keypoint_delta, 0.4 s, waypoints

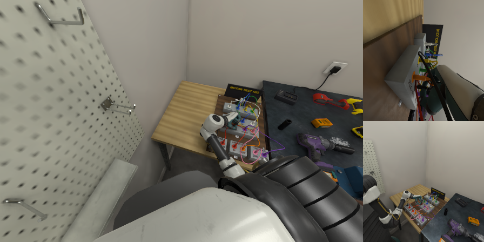R 336 600 407, 78 58 -22, 35 -13 93, 0, tips 17 36 106, 19 56 108, 7 44 65, -10 41 58, -21 41 52. Base. Head -22 53. Camera 666, 0 81 59, 100 0 0

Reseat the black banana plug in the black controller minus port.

R496512489507500519504499520t505525483i506476482m500502498r499501499l500500500 B500500500
